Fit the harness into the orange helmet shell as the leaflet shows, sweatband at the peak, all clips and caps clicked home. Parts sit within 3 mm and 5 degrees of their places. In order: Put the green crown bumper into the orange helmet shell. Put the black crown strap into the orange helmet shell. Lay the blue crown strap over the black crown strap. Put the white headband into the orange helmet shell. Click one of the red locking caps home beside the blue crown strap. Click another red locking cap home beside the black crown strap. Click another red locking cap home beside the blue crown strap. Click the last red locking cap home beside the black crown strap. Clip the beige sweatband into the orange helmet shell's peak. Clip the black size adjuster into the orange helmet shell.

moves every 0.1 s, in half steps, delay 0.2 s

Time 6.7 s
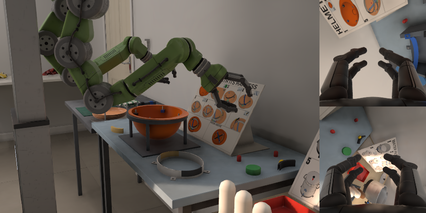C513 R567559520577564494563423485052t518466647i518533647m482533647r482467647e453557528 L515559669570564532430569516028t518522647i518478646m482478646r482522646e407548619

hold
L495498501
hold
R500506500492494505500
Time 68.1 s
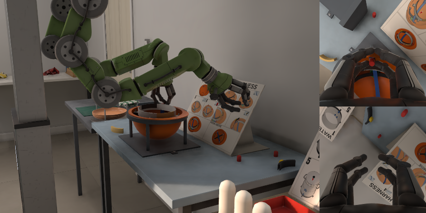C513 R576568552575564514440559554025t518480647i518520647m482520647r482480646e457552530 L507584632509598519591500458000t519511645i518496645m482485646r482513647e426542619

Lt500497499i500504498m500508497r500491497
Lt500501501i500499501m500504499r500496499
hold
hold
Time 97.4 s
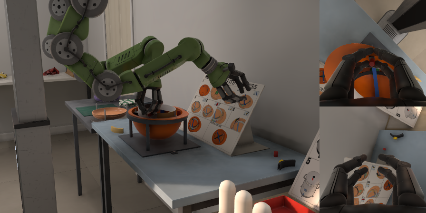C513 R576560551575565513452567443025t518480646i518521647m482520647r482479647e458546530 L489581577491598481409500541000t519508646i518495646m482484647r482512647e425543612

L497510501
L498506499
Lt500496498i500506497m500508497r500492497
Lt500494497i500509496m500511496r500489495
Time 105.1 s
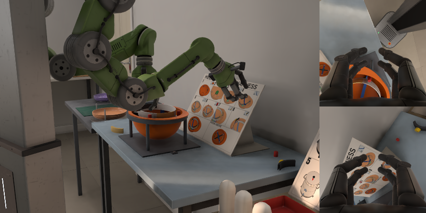C513 R577559562563565542479567429025t518480646i518521647m482520647r482479647e477547497 L488570550500598480400500501025t519520647i518479647m482479647r482521647e415533558

hold
hold
hold
hold
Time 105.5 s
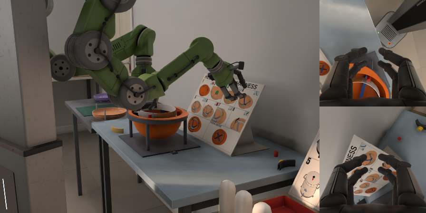C513 R576560564563565542479567429025t518480646i518521647m482520647r482479647e478547496 L488570552501598479400501500025t519520647i518479647m482479647r482521647e415533557

hold
hold
hold
hold
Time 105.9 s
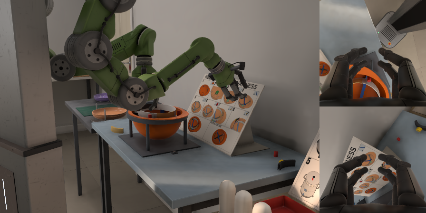C513 R577560563563565543479567429025t518480646i518521647m482520647r482479647e478547496 L488570550500598480400500500025t519520647i518479647m482479647r482521647e415533557

R501506491496498500500 L496498514503496499500
R507514476490496501500e501502498 L495498527506492501500e495486504
R519530457483492501500e504502500 L495498555511486502500e496482507
R528544445474488501500 L494498580515480502500
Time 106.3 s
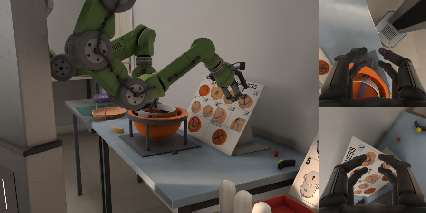C513 R577561562563566542480566427025t518480646i518521647m482520647r482479647e478547496 L488570553501598481400501498025t519520647i518479647m482479647r482521647e415533557

R539560435467484501500 L491500604520474502500
R546568435464482502500 L491498616522472502500
R555574444463480503500 L487498623525470501500
R561578460462480505500 L483498621526470499500
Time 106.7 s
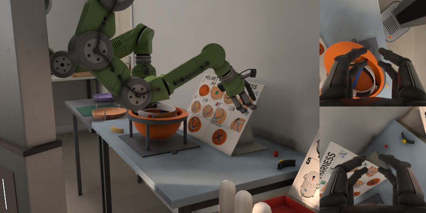C513 R584571551559573534487550415025t518480646i518521647m482520647r482479647e480547496 L487570570501600491401500484025t519520647i518479647m482479647r482521647e414531559

R568578480464478506500 L479498620524468498500
R573578499464478506500 L476496621525468497500
R575574519465478507500 L470498620525470494500e497510517
R572570536467478508500 L466496619525470494500
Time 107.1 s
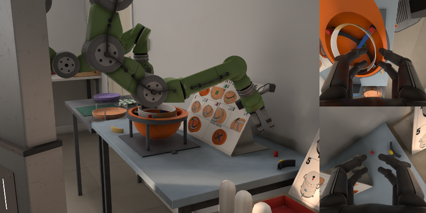C513 R597588544551583523500527404025t518480646i518521647m482520647r482479647e492545499 L484570596502600508407505463025t519520647i518479647m482479647r482521647e415531563

R559558545471480506500 L456498616525470494500
R545546550476484504500 L451496613526470492500
R524536542485488502500 L439498606525470489500
R508526533492494502500 L431498599523472488500
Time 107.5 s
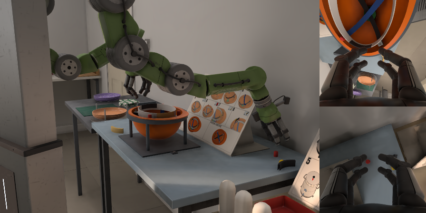C513 R611602550543590510513505401025t518480647i518521647m482520647r482479647e512539509 L477569620503597524417516446025t519520647i518479647m482479647r482521647e414534566

R496520519 L424498592523472488500
R495510509 L418498586524472487500
R496506502501498498500 L410498579524472487500
L404498575523472486500
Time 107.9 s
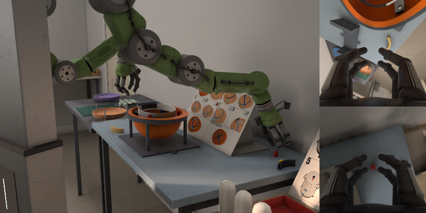C513 R613608556541591507517500401025t518480647i518521647m482520647r482479647e521533516 L464569641504592539431531434025t519520647i518479647m482479647r482521647e409539567

L399498568524474484500
L395500563524474484500
L388500559525474482500
L386500553524474479500
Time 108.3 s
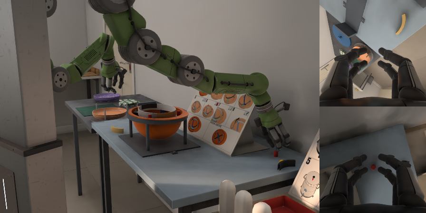C513 R614609556542591507518500402025t518480646i518521647m482520647r482479647e521533517 L444569656505584554449548429025t519520647i518479647m482479647r482521647e402545565

L382500548524476479500
L384498545524478479500
L391500537521480480500e490510470
L404500531518482483500e495506478
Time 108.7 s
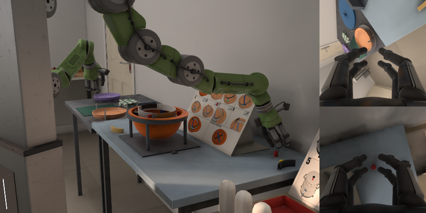C513 R613609556542591508518500402025t518480646i518521647m482520647r482479647e521533517 L421568668506574567469565431025t519520647i518479647m482479647r482521647e396550558

L431500522514486488500e498504487
L454500514510490492500
L478500505
L492498502503498499500
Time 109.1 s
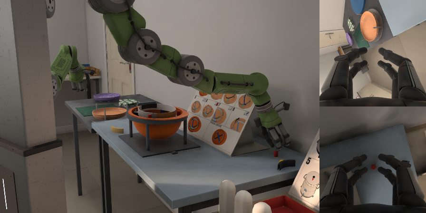C513 R613609556542591508518500402025t518480647i518521647m482520647r482479647e521533517 L405568674506566575484575436025t519520647i518479647m482479647r482521647e395551554

hold
hold
hold
hold
R496496500
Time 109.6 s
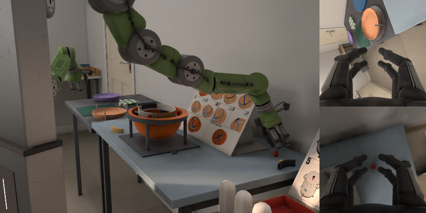C513 R613609556542591508518500402025t518480646i518521647m482520647r482479647e521533517 L403568675505564576486576437025t519520647i518479647m482479647r482521647e395551554

hold
L499500497
hold
hold
hold
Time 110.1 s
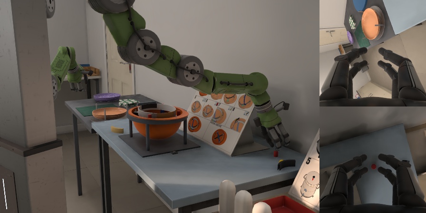C513 R613609556542591508518500402025t518480647i518521647m482520647r482479647e520533517 L403568675505564576486576437025t519520647i518479647m482479647r482521647e395551553

R499504497e500514500 Le500514507
R500510496
R503520495500502500500
R507520497
R502524497
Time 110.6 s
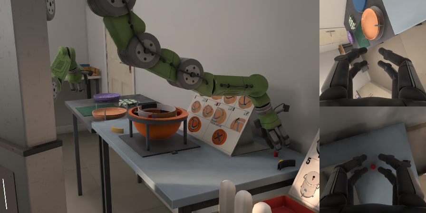C513 R613610556542591507518500402025t518480646i518521647m482520647r482479647e520536516 L403568674505564576486576437025t519520647i518479647m482479647r482521647e395553554

R501516498
R500508500
R500500500
hold
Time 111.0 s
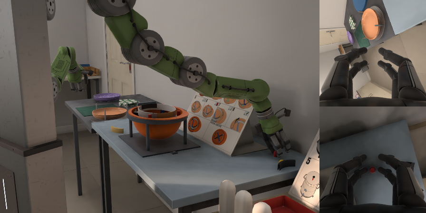C513 R615615556542591507517500401025t518480646i518521647m482520647r482479647e523534517 L403568675505564576486576437025t519520647i518479647m482479647r482521647e395553554

hold
Rt500503500i500496500m500497500r500503500
Rt500505500i500494500m500495500r500506500
Ri500494500m500495500
Rt500505500i500494500m500495500r500506500
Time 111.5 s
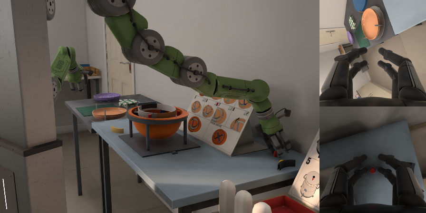C513 R615615556542591507517500401022t518481647i518519647m482519647r482480647e523534517 L403568675505564576486576437025t519520647i518479647m482479647r482521647e395553554

Rt500505500i500494500m500495500r500506500
Rt500505500i500494500m500494500r500506500
Rt500505500i500494499m500499499r500501499
Rt500505500i500493499m500500499
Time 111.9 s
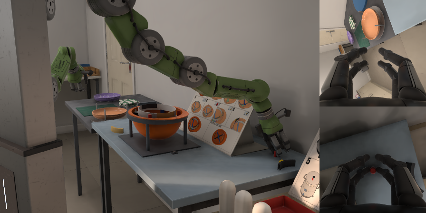C513 R615615556542591507517500401009t518487647i518512647m482515647r482486648e523534517 L403568675505564576486576437025t519520647i518479647m482479647r482521647e395553554

Rt500505500
Rt500505500i500496500
Rt500502499i500496498m500494498r500506498
R498490499t500502498m500493498r500507498
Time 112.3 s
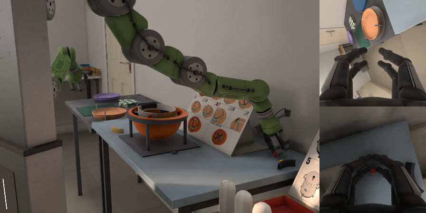C513 R615615556542591507517500401000t518493647i518507647m482516647r482486647e523534517 L403568675505564576486576437025t519520647i518479647m482479647r482521647e395553554

R497480498
R499466495
R501454491
R499440486
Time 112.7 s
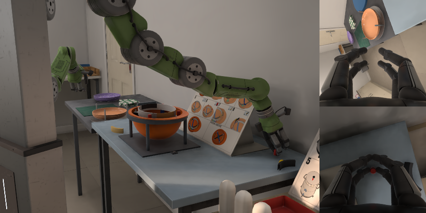C513 R615613555542591507517500401000t518493646i518506646m482515647r482487647e522534517 L403568675505564576486576437025t519520647i518479647m482479647r482521647e395553554

R491428483
R482408487500502500500
R471392494
R465380500499504502500
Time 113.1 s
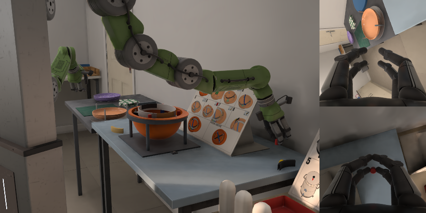C513 R614600553542590507517500401000t518493646i518506646m482515647r482487647e519535514 L403568675505564576486576437025t519520647i518479647m482479647r482521647e395553554

R461376502
R457374505499504502500
R453384504499504502500
R440404506499506502500
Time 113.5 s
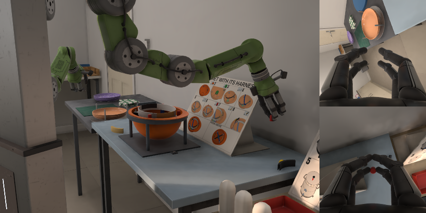C513 R607576553542590507515500401000t518493646i518506646m482515647r482487647e514533513 L403568675505564576486576437025t519520647i518479647m482479647r482521647e395553554

R425430509498508503500
R404464512498508503500
R389490517499510502500
R379506523499510502500
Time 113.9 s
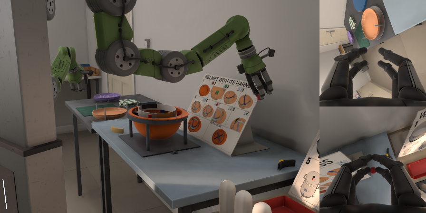C513 R594558554542590505511500401000t518493646i518506646m482515647r482487647e508529513 L403568675505564576486576437025t519520647i518479647m482479647r482521647e395553554

R376510524499512502500
R378514529498512503500
R378516532498512503500
R380516537499510502500
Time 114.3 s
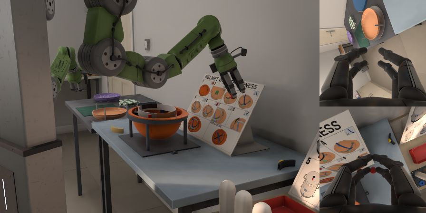C513 R570559559543590502503500400000t518493646i518506646m482515647r482487647e493534510 L403568675505564576486576437025t519520647i518479647m482479647r482521647e395553554

R380514540499510502500
R383514547501512503500
R383514551501512503500 L498498499
R383514558499512502500
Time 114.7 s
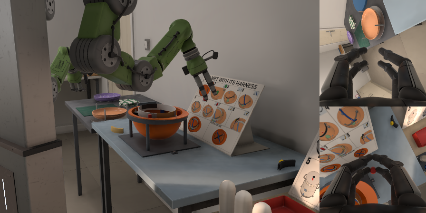C513 R546562567542591498496500400000t518493646i518506646m482515647r482487647e482536508 L403568675505564576486576437025t519520647i518479647m482479647r482521647e395553554

R386514562499510502500
R388514566499510502500
R389514569499510502500
R394512572500510500500
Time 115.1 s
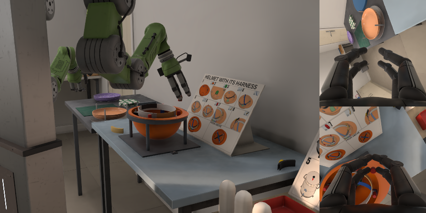C513 R522565578542591495488500401000t518493646i518506646m482515647r482487647e476535511 L403568675505564576486576437025t519520647i518479647m482479647r482521647e395553554

R397512574502510501500
R399514575502510501500
R401514576502510501500
R403516577502510501500
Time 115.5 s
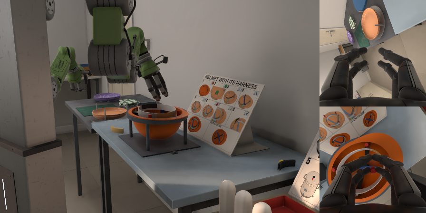C513 R501567593542590491481499402000t518493646i518506646m482515647r482487647e472532523 L403568675505564576486576437025t519520647i518479647m482479647r482521647e395553554

R406520574502508501500
R422524563502506501500
R442526547502504501500
R465522528503504502500
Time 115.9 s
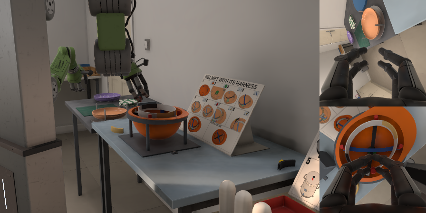C513 R481571609542590488474499403000t518493646i518506646m482515647r482487647e464528539 L403569675505564576486576437025t519520647i518479647m482479647r482521647e395553554

R484514511
R496506502
R501502498
hold
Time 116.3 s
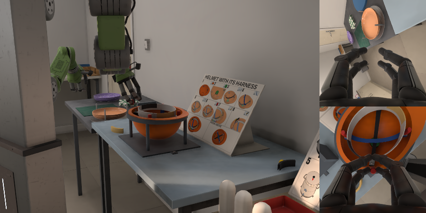C513 R475575615541590487472500404000t518493646i518506646m482515647r482487647e461527546 L403569675505564576486576437025t519520647i518479647m482479647r482521647e395553554

hold
hold
hold
hold
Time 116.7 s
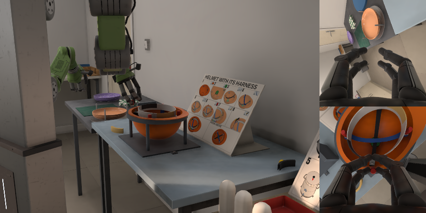C513 R475576615541591488472500404000t518493646i518506646m482515647r482487647e461528546 L403569675505564576486576437025t519520647i518479647m482479647r482521647e395553554

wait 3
R502500497
R503500495
hold
hold
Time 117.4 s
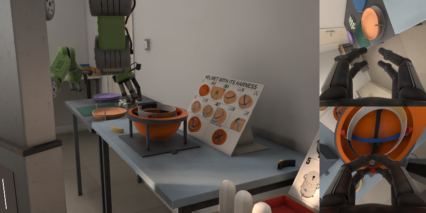C513 R475576615541591488472500404000t518493646i518506646m482515647r482487647e461528546 L403569675505564576486576437025t519520647i518479647m482479647r482521647e395553554

R499496497
hold
R504498498
R512498496
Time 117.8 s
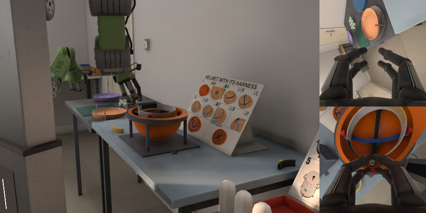C513 R475576615541591488472500404000t518493646i518506646m482515647r482487647e461528546 L403569675505564576486576437025t519520647i518479647m482479647r482521647e395553554

R516500496
R519502495
R512508496
R505514496
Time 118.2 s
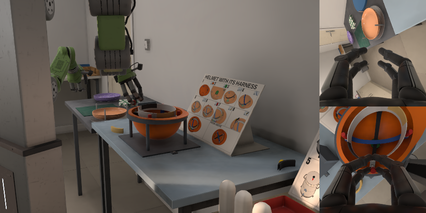C513 R477576614541591488472500404000t518493646i518506646m482515647r482487647e462528546 L403569675505564576486576437025t519520647i518479647m482479647r482521647e395553554

R502518497
R501516498
R499516497
R499514497
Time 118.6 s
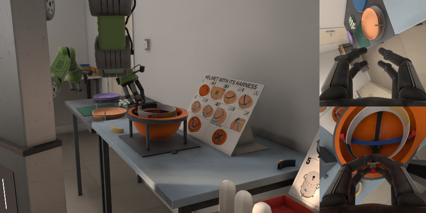C513 R479579614541591488472500404000t518493646i518506646m482515647r482487647e462530545 L403569675505564576486576437025t519520647i518479647m482479647r482521647e395553554

R500514496
R500510496
hold
hold
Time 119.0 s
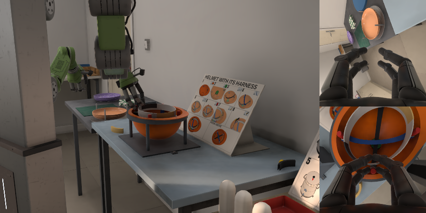C513 R479582614541591488472500404000t518493646i518506646m482515647r482487647e462532545 L403569675505564576486576437025t519520647i518479647m482479647r482521647e395553554

hold
Rt500501499i500498498m500495498r500505498
Rt500496500i500504500m500499499r500501499
Rt500490501i500511501m500503500r500496500
Rt500489501i500513501m500504500r500495500
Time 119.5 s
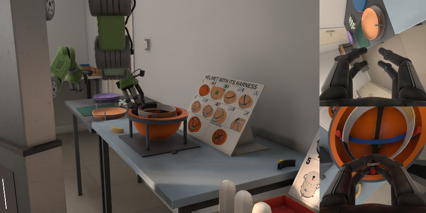C513 R479583614541591488472500404000t518493646i518506646m482515647r482486647e462532545 L403569675505564576486576437025t519520647i518479647m482479647r482521647e395553554

Rm500504500r500495500
hold
Ri500502500r500499500
hold
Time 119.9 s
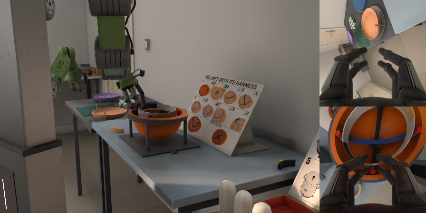C513 R479583614541591488472500404019t518482647i518517647m482518647r482482647e463532545 L403569675505564576486576437025t519520647i518479647m482479647r482521647e395553554

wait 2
R501494498
R501486498
R499478497
R499476497
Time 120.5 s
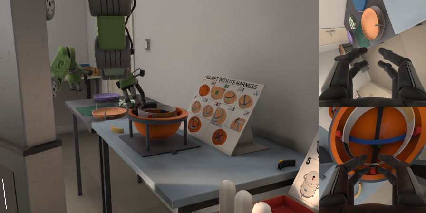C513 R479582614541591488472500404022t518481647i518519647m482519647r482481647e463532545 L403569675505564576486576437025t519520647i518479647m482479647r482521647e395553554

R499480497
hold
hold
hold
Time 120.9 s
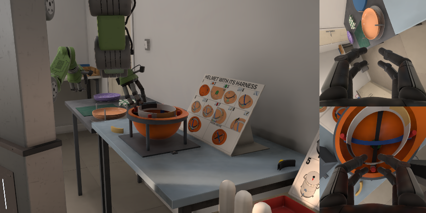C513 R479578614541591488472500404022t518481647i518519647m482519647r482481647e462530545 L403569675505564576486576437025t519520647i518479647m482479647r482521647e395553554

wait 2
Rt500506500i500495500m500495500r500505500
hold
Rt500506500i500495500m500495500r500505500
Rt500506500i500495500m500495500r500505500
Rt500505500i500495500m500495500r500505500
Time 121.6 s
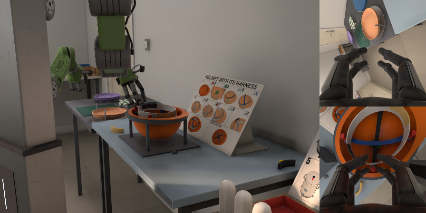C513 R479578614541591488472500404015t518485647i518516647m482516647r482484647e462530545 L403569675505564576486576437025t519520647i518479647m482479647r482521647e395553554

Rt500506500i500495500m500495500r500505500
Rt500506500i500495500m500495500r500505500
Ri500495500m500495500r500505500
R500500496i500495500m500495500r500505500
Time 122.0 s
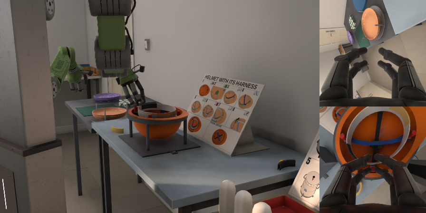C513 R479578614541591488472500404003t518492647i518511647m482511647r482489647e462530545 L403569675505564576486576437025t519520647i518479647m482479647r482521647e395553554

R498504496t500505498i500494498m500494498r500505498
R498506496t500507497i500490496m500492496r500508496
R499510495t500504498i500494497m500495498r500505498
R500514496t500504498i500493497m500495498r500505498
